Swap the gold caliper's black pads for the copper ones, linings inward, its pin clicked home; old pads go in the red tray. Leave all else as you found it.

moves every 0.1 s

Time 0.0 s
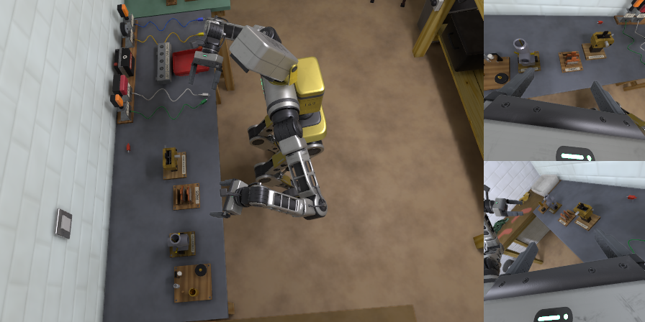C567 R433804461471547416415529545110e440827559 L449818348428567518526503596110e538835343

hold
Le497503500
Le491508500
Le487511500
Le485512501
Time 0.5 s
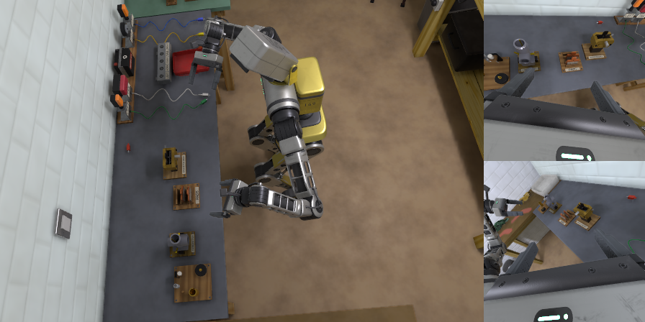C567 R433804461471547416415529545110e440827559 L449818348428567517526503596110e535837343

Le484512501
Le483512501
Le482512502
Le481511502
Le480511503
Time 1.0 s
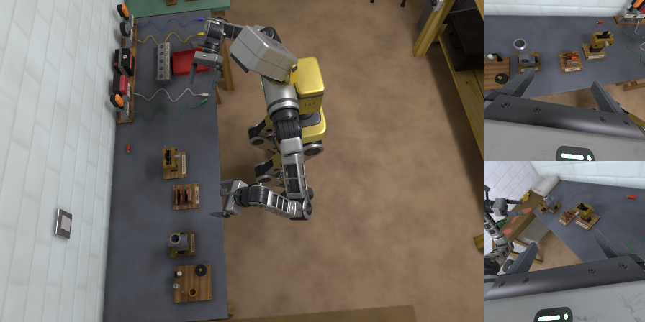C567 R433804461471547416415529545110e440827559 L449818348428567518526503596110e525844344

Le479511503
Le478510504
hold
hold
hold
hold
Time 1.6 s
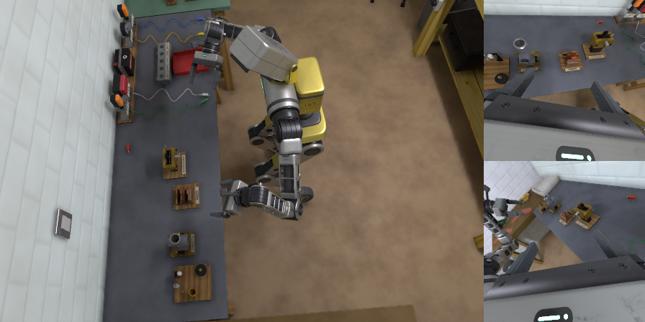C567 R433804461471547416415529545110e440827559 L449818348428567518526503596110e517848346

hold
B500500503
B500500509
B500500517
B500500525
L501500499 B500500534
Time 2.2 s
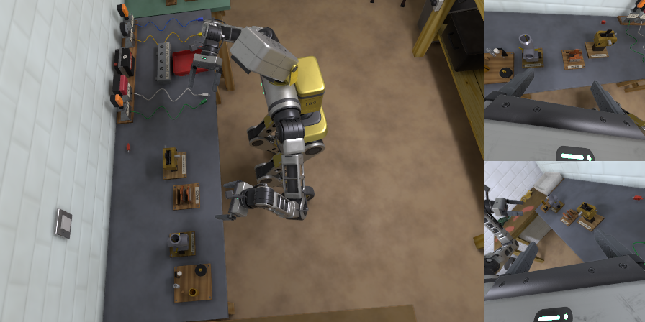C567 R434804457475547415413529541110e435827555 L455818345427567514522503598110e523848346

R500500499 B500500541
B500500548
B500500555
B500500561
L501500500 B500500566
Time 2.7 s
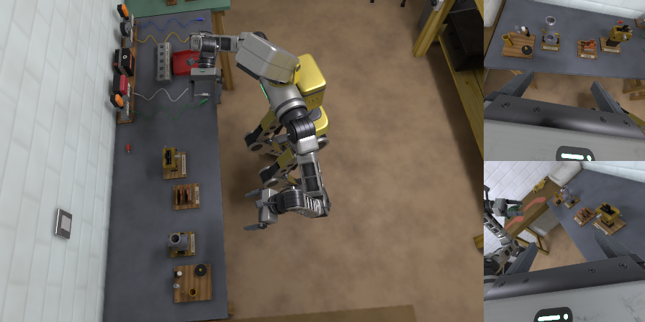C567 R437804440492547412407529524110e420827537 L480818334426567500503503600110e546848348

B500500570
B500500574
B500500578
B500500581
R501500500 B500500582
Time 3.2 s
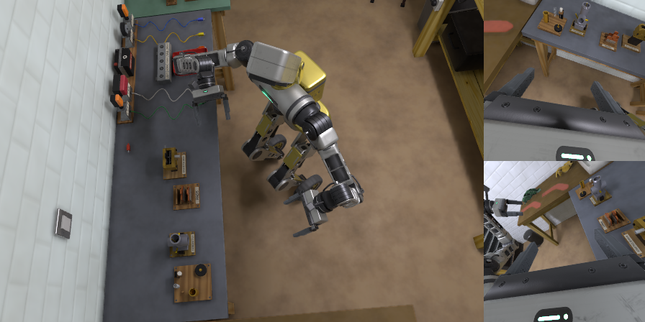C567 R449804417517547413404529497110e405827505 L519818328429567479474503597110e579848360

B500500583
B500500583
B500500582
B500500579
B500500577
